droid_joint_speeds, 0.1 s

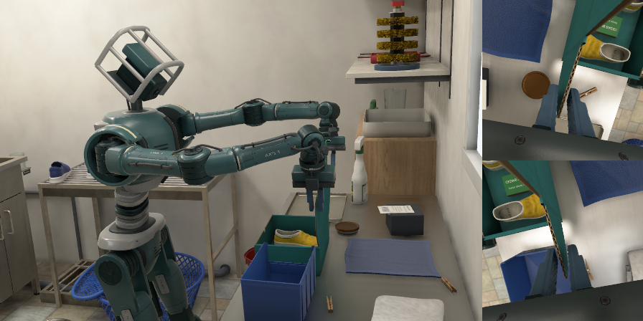R joints 90 23 -76 47 93 -93 -65, 627 -178 1115, 2 25 -97, 100 -1 2, 15. L joints 96 23 -94 46 108 -87 -66, 626 182 1114, 1 -25 -97, -100 -2 0, 14. Torso joints 489. Base. Camera 805 -1575 1598, -26 94 -24, 97 25 -6

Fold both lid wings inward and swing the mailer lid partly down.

[-0.01, -0.01, 0.00, 0.00, 0.01, -0.01, 0.00, 0.91, -0.02, 0.01, 0.00, 0.01, 0.00, 0.01, 0.01, 0.91, -0.001, 0.000, 0.000, 0.00]
